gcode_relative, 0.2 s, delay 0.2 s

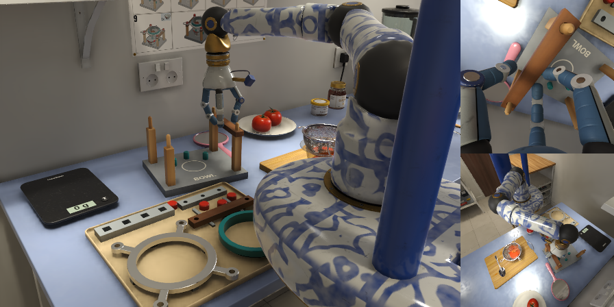R 588 -119 138, -6 -1 -100, 17 99 -2, 34, tips 0 -40 147, 15 9 146, -15 9 147. Base. Camera -231 557 526, 69 -60 -42, -65 -76 1

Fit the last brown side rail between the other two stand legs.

G91 G1 X0.2 Y0.1 Z20.0 A0.0 B0.0 C0.0 S33.5
